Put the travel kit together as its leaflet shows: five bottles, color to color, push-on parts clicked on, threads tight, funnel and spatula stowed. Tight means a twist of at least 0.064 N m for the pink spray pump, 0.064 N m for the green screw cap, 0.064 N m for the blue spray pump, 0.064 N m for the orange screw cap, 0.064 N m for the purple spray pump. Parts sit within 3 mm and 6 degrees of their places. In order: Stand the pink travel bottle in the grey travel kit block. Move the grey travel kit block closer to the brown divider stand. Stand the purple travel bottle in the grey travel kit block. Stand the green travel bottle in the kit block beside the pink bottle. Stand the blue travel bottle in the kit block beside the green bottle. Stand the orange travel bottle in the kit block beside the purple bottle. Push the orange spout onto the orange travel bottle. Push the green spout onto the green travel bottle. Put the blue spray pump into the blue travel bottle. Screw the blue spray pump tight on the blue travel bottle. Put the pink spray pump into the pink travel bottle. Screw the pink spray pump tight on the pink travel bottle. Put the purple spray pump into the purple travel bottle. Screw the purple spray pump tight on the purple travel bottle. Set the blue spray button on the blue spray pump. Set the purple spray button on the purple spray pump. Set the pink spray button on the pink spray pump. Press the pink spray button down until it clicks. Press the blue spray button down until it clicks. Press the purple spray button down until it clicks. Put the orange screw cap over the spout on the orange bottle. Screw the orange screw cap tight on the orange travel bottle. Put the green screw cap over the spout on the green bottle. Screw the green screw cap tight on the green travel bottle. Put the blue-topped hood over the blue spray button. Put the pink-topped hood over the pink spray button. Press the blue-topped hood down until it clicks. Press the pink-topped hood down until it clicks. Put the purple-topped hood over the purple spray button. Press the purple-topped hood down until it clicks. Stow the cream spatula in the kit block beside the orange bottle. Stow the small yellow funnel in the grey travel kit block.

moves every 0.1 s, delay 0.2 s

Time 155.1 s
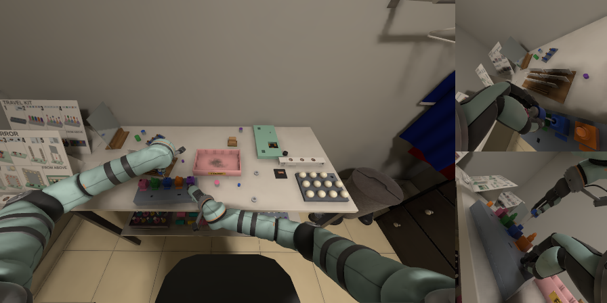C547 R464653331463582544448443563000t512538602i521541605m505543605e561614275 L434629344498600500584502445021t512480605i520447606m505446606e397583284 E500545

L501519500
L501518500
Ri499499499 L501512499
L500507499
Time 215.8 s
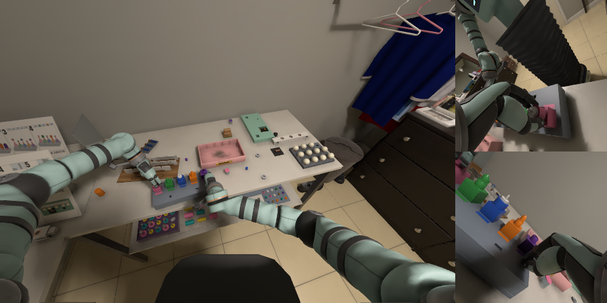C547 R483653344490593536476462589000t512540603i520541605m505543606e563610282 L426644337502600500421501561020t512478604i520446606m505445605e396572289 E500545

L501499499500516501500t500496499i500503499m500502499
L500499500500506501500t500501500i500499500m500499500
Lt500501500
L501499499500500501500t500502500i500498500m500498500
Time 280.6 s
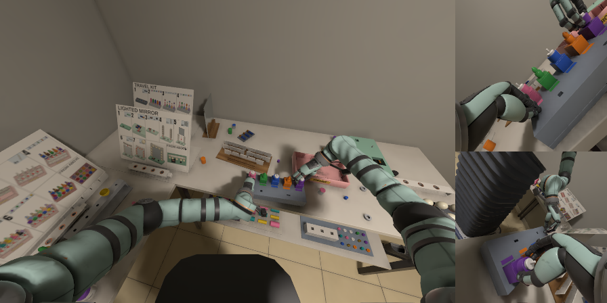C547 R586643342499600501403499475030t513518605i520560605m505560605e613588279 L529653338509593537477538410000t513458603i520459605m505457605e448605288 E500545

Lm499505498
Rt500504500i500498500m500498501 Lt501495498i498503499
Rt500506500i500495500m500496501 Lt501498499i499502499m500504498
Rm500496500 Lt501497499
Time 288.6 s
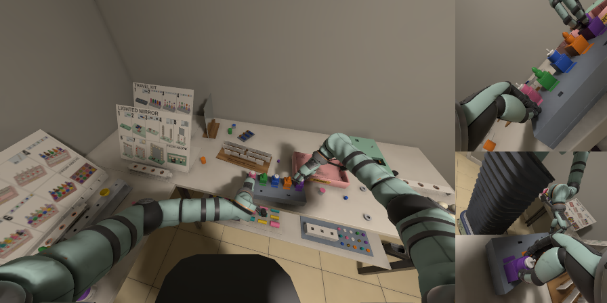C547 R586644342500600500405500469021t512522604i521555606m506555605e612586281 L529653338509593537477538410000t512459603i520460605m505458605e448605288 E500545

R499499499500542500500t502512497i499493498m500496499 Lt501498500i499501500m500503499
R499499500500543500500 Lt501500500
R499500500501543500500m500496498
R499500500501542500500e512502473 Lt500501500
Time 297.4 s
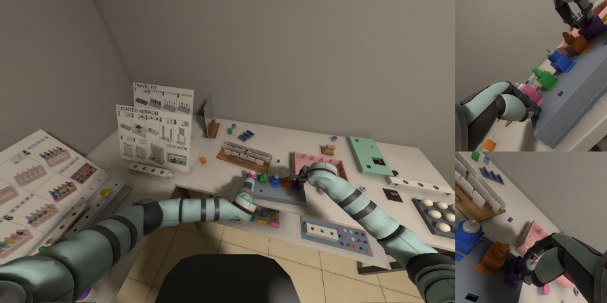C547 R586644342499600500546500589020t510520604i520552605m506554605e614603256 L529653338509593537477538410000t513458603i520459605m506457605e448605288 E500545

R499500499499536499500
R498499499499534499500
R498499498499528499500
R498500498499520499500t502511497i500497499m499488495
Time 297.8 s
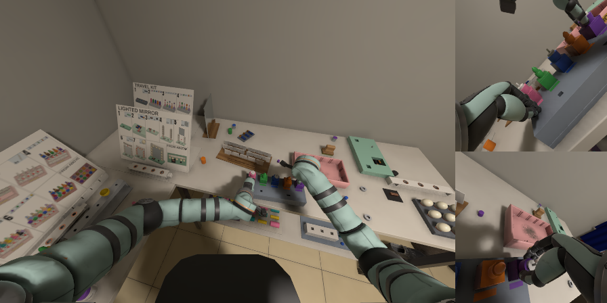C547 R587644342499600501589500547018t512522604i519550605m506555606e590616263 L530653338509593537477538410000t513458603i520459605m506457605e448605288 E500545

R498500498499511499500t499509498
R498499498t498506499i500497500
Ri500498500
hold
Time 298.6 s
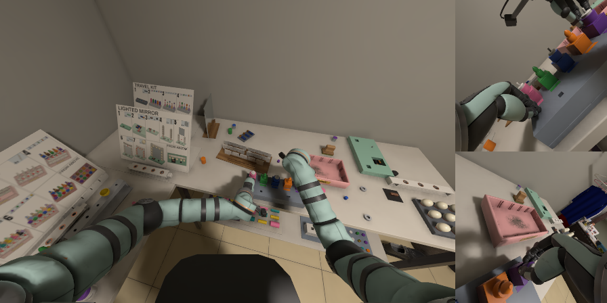C547 R587644342500600500597500523010t515526604i519544604m505553605e581617265 L529653338509593537477538410000t513458603i520459605m506457605e448605288 E500545

Rt500498500i500503500m500502500
Rt500498500i500504500m500502499
Rt499494501i500508501m500506500
Rt498494501i501511502m500505500
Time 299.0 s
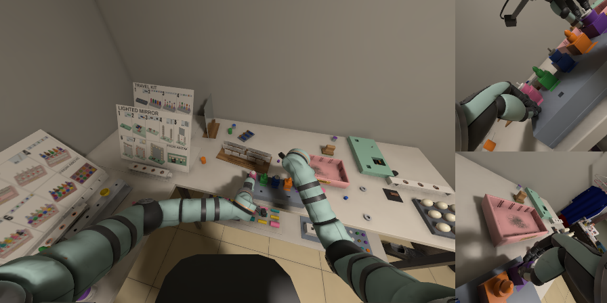C547 R587644342500600500597500523014t515524603i519547603m505556605e581617265 L530653338509593537477538410000t513458603i520459605m506457605e448605288 E500545

Ri501510502
Rt498498500i501507501
hold
Rt499500500i500502500
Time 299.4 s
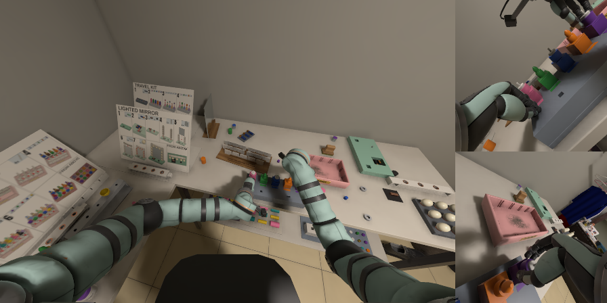C547 R586645342500600500597500523028t514518604i520558605m505561605e581617266 L530653338509593537477538410000t513458603i520459605m506457605e448605288 E500545

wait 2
R500490499 L499491500
R500480499 L498479500e494495506
R501472499 L490470500t500501500i500501499m500503499e486493508
R504469498m500499500 L480467500498499500500e477493507
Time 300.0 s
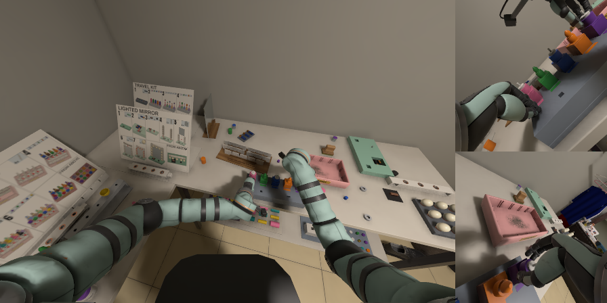C547 R586643342500600500597500523030t513518604i520560605m505561605e581617265 L530652338509593536477537410000t513459603i520459605m506457606e448604288 E500545

R518481494500498499500e513497500 L466471501496499501500m500502499e467493505
R533497492500495499500 L456476501495499501500e459491502
R542506491500494500500 L452479501495499501500e456488501
R545510490500494500500 L451479502494499502500t500499500i499500500e456485500
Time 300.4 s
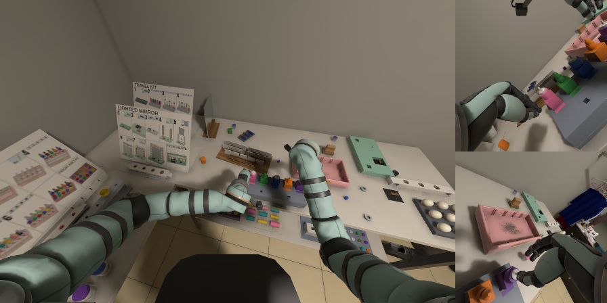C547 R591633340500600500597500524029t513518604i520560605m505560605e581617266 L521639338509594533478535409000t513460604i520460605m506458606e438601291 E500545

R546512490500494500500 L451479502494499502500t501500500e458482498
R545511491500494500500 L451478502494498502500t501503500i500499500m499500499e459479496
R545511490500494500500 L450478503494498502500t500503500i501499500m499500500e460476495
R545511490501494500500 L450479503494499502500t500502500e460473493
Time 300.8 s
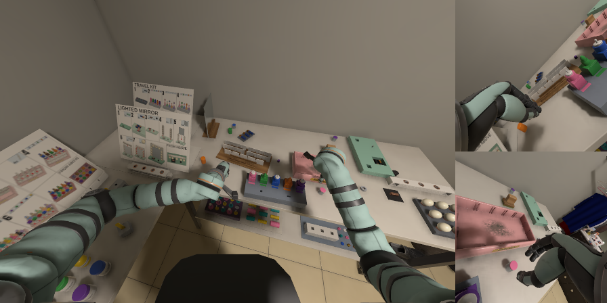C547 R610637337500600500594500533029t513518604i520560605m505560605e601612257 L500630339506596525478526406000t513460604i520459605m506458606e418595290 E500545

R545511490501494500500 L450478502494499501500t500500499i501499500m499501499e460469491
R543511490500494500500 L451478502494498501500m499501499e462467488
R534514492500495500500 L451478502494498501500e465466485
R524516494501497500500 L450478503494499502500i501498501m500501500e467464482
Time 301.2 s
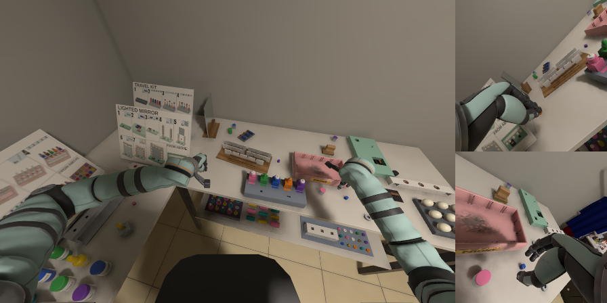C547 R631643333500600500591500542029t513518604i520560605m505560605e616604248 L478621340504598517479517404000t512461603i520460605m505457606e400583287 E500545

R512515497501498500500 L450479502494499502500e471464480
R503513499 L452479502494499501500e475464479
R500507499 L456480502495499501500t500501500
L461482502496499501500i501499500
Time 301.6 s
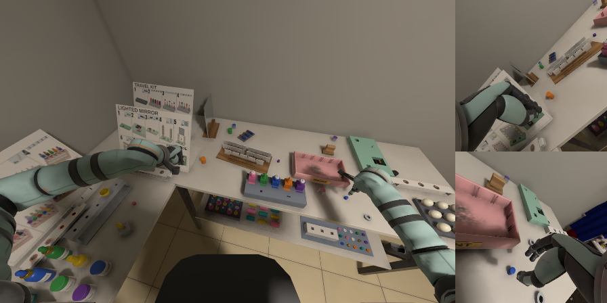C547 R642650331500600500588500547029t513518604i520560605m505560605e621600245 L456612341502600508481508402000t512461602i521460605m504458605e385567279 E500545

R499499499 L470487501496499501500
L480491500m499500500
L490495500499499501500
hold
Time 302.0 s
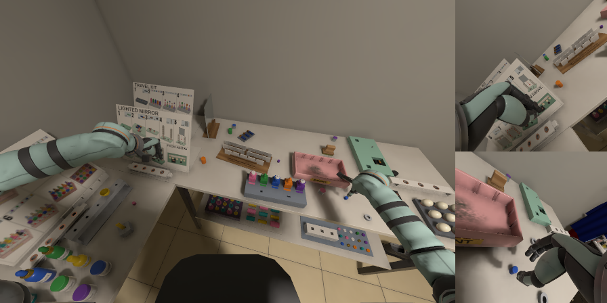C547 R643653331500600500588500547029t513518604i520560605m505560605e621600245 L439605342501600501482501402000t512461602i521460605m504458605e378555271 E500545

L500499499500500500500
Lm501500500
hold
hold
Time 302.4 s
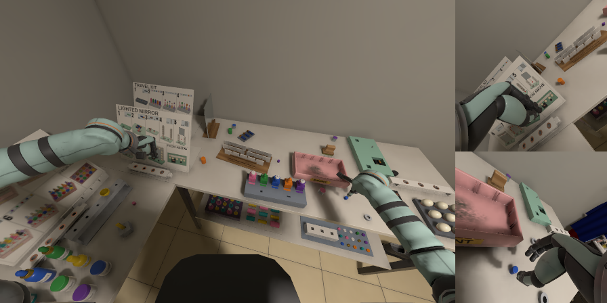C547 R643653331500600500588500547029t513518604i520560605m505560605e620600245 L437604342500600500483500402000t512461602i521461605m503458605e377554269 E500545

Lt499500500
Li502497501
R500499498 L499499499
Lt499501500
R500498499
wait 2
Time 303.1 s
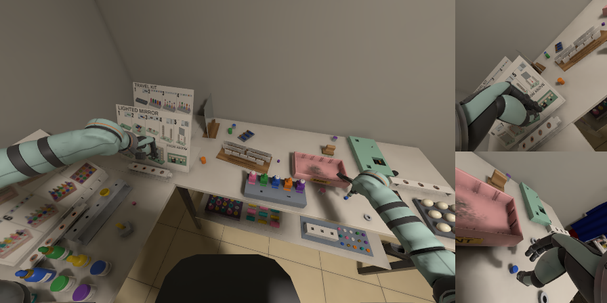C547 R643653331500600500588500547029t513518604i520560605m505560605e621600245 L437604342500600500483500402000t512461602i522460605m504458606e377554269 E500545

R500505499 Li500498500
R500512499
R500515499
R500516499
R500514499 Lm499500500
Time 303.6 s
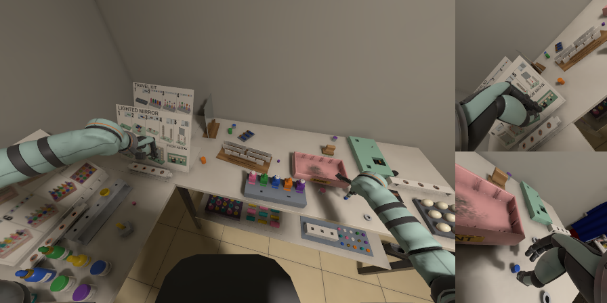C547 R643657331500600500588500547029t513518604i520560605m505560605e619602245 L437604342500600500483500402000t512462602i521460605m504458606e377554269 E500545

R499510499
R500505499
Li501498501
hold
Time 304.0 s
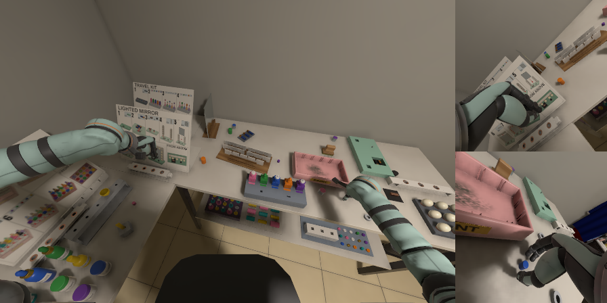C547 R643662330500600500588500547029t513518604i520560605m505560605e618603246 L437604342500600500483500402000t512462602i521460605m503458606e377554269 E500545

Rt500502500i500497500m500497500
Rt500504500i500495500m500495500 Lm501500500
Rt500504500i500495500m500495500
Rt500504500i500494500m500495500 Li499501500
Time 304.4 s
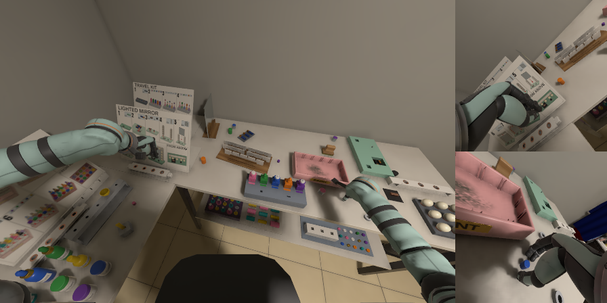C547 R643663330500600500588500547027t513519604i520559605m505558605e618603246 L437604342500600500483500402000t512462602i522458606m503458606e377554269 E500545

Rt500504500i500494500m500495500
Ri500494500m500495500
Rt500503500i500494500m500495500
Rt500504500i500494500m500495500
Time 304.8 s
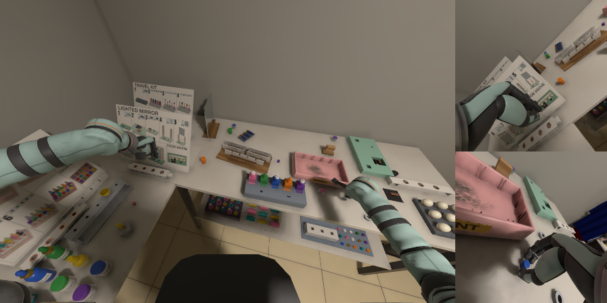C547 R643663330500600500588500547017t513523604i520553606m505553605e618603246 L437604342500600500483500402000t512462602i521459605m504458606e377554269 E500545

Rt500504500i500494500m500495500
Rt500499500i500497500m500495500
Rt500502499i499497499m500499499
Rt501507498i499496498m500498498
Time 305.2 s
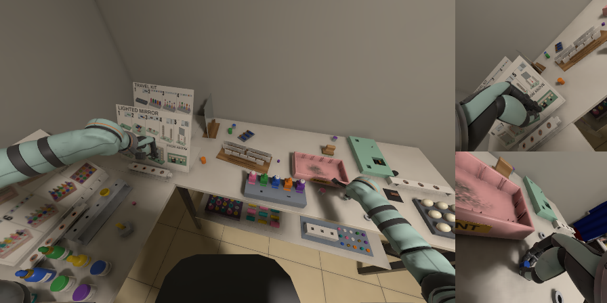C547 R643663330500600500588500547009t513526605i520547606m505547606e618603246 L437604342500600500483500402000t512462602i521459605m504458606e377554269 E500545

Rt501510497
Rt501509498
Li499501500
Ri499496499m500497499
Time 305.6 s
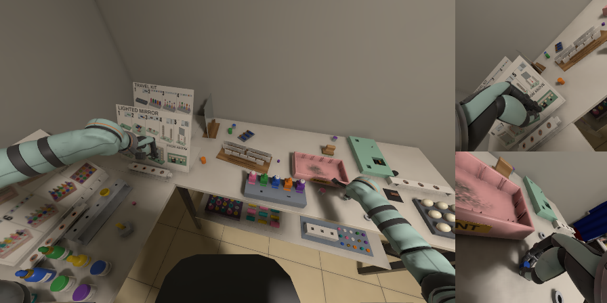C547 R643663330500600500588500547007t513526604i520546606m506547605e618603246 L437604342500600500483500402000t512462602i521459605m504458606e377554269 E500545

Rt501507499
R499497499
R499489499
R500478499
